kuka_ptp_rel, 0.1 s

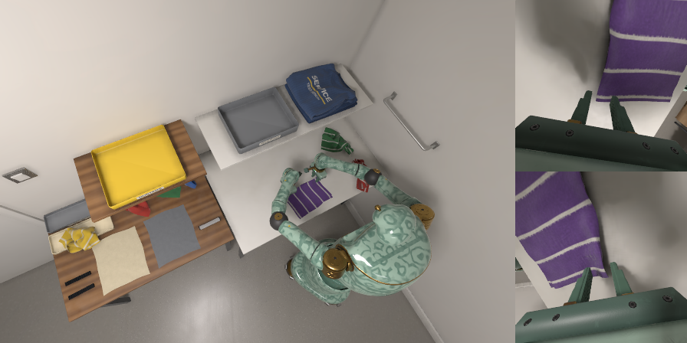R joints 71 7 -71 59 101 -113 -7, 544 -60 784, -13 -1 -99, 99 4 -13, 34. L joints 78 25 -87 72 110 -101 -9, 534 153 783, -14 0 -99, -99 -3 14, 34. Torso joints 284. Base. Camera 178 654 2344, 33 -23 -92, -43 -90 7

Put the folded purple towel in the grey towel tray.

R: PTP_REL {A1 0.72, A2 0.92, A3 0.16, A4 2.10, A5 -0.09, A6 -0.28, A7 1.11}
L: PTP_REL {A1 0.91, A2 0.95, A3 0.27, A4 1.81, A5 -0.35, A6 -0.07, A7 0.86}
